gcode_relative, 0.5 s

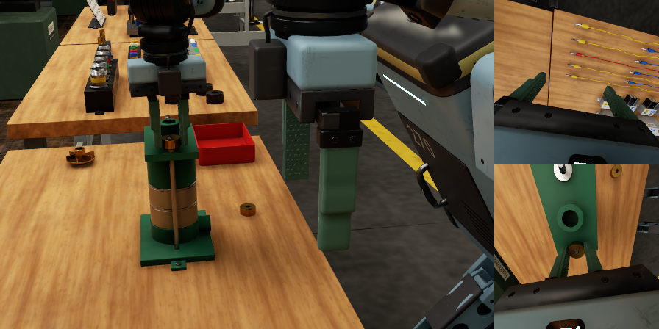R 521 -43 206, 0 1 -100, -99 -10 0, 29. L 419 458 327, 0 0 -100, 0 100 0, 110. Base. Camera 520 867 516, -12 -92 -37, -99 13 -1

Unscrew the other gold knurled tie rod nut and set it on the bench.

T1 G91 G1 X0.1 Y0.4 Z1.2 A0.3 B-0.7 C62.7 S22.4
